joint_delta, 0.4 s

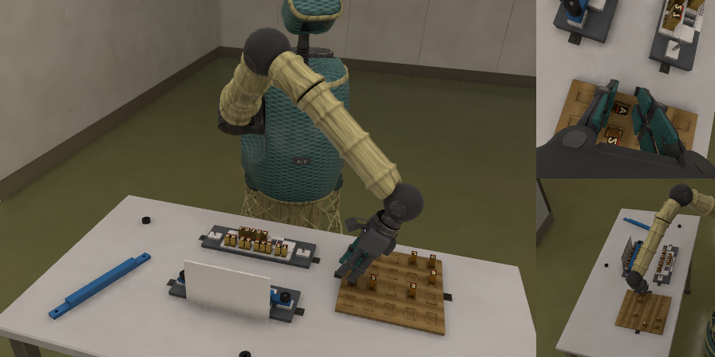R joints 132 -7 38 87 141 77 162, 712 73 940, -13 -40 -91, -95 31 0, 34. Torso joints 543. Base. Camera 1622 -180 1703, -87 4 -49, 3 100 2

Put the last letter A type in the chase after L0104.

R500500500500500500500466 B500500500
